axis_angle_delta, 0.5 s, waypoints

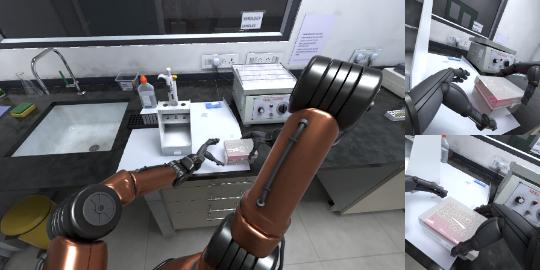R 204 -547 62, 31 34 -89, 73 -68 0, 81, tips 13 -9 103, 18 91 103, 4 90 105, -10 91 102. L 277 -467 53, -62 -71 -34, -72 68 -10, 81, tips 13 19 98, 18 -98 99, 3 -98 100, -11 -99 97. Camera 33 -62 613, 46 -54 -70, -76 -65 0

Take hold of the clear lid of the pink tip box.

right position: 0.0 0.0 0.1; rotation: 0.18 0.12 0.98 0.7; gripper: 7.2; thumb: -0.3 1.0 0.1; index: -0.1 -1.0 0.3; middle: 0.0 -0.7 0.1; ring: 0.1 -0.3 0.1
left position: -1.6 -2.4 -2.4; rotation: 0.64 0.72 -0.28 0.4; gripper: 7.9; thumb: 0.0 -1.9 0.6; index: 0.0 1.0 0.4; middle: 0.0 0.7 0.1; ring: 0.0 0.1 0.1
